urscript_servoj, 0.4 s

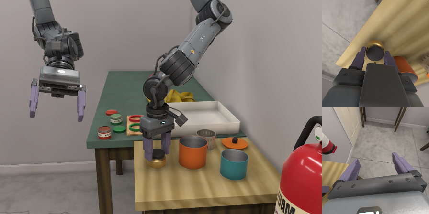R joints -9 -7 -26 100 27 -35 151, 519 -60 226, 82 7 -57, 23 -95 21, 94. L joints 29 29 -62 75 -61 -44 -37, 393 186 41, 0 0 -100, -55 84 0, 55. Torso joints 786. Base. Camera 1159 114 464, -94 10 -34, 10 99 1
servoj([-0.1622, -0.1195, -0.4532, 1.7511, 0.4793, -0.6176, 2.6374]) # right
rq_move(0) # right
servoj([0.5067, 0.5130, -1.0778, 1.3013, -1.0717, -0.7655, -0.6500]) # left
rq_move(105) # left
set_torso([0.786])
set_base([0.000, 0.000, 0.0000])

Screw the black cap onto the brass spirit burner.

servoj([0.3965, 0.4723, -0.8801, 1.3017, -1.0927, -0.8775, -0.1222]) # left
set_base([0.000, 0.000, 0.0001])
